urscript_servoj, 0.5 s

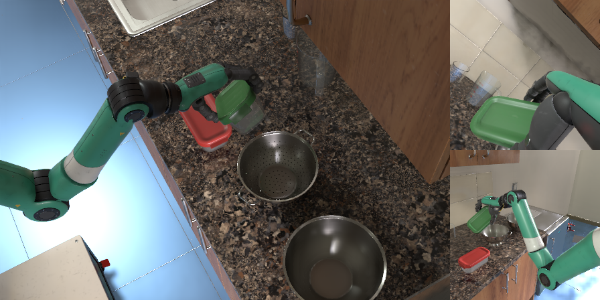R joints 13 25 117 8 -79 -12, 752 -113 258, 45 -12 -89, 89 2 45, 92, tips 22 3 153, 30 116 155, 6 116 155. Camera 442 -855 1385, 18 48 -86, 88 -47 -8
servoj([0.2351, 0.4363, 2.0461, 0.1315, -1.3705, -0.2148])
rq_move(57)
set_thumb([0.022, 0.003, 0.153])
set_index([0.030, 0.116, 0.155])
set_middle([0.006, 0.116, 0.155])

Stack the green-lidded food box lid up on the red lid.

servoj([0.2483, 0.4581, 2.0313, 0.3815, -1.5715, -0.0073])
rq_move(88)
set_thumb([0.022, 0.021, 0.154])
set_index([0.030, 0.104, 0.156])
set_middle([0.006, 0.109, 0.155])
